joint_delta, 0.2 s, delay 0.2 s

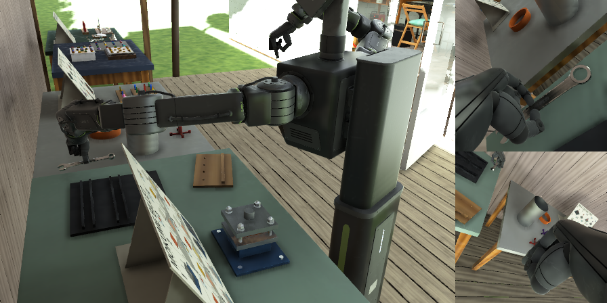R joints 119 73 -80 130 107 -78 23, 378 -197 313, 0 0 -100, 77 64 0, 0, tips 18 37 68, 14 40 105, 5 37 63, -8 34 55, -18 32 50. L joints 89 59 -105 57 117 -49 -36, 604 454 46, -9 3 -100, -90 42 9, 2, tips 15 -28 91, 16 -48 92, 5 -38 53, -8 -36 47, -18 -35 43. Torso joints 688. Base. Camera -508 971 619, 63 -65 -42, -72 -70 0

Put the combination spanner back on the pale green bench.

R500500500500501500500500t501501501i500500500m500500500r500500500l500500500 L463473521432527501447498t501494497i500504499r500500500l500500501
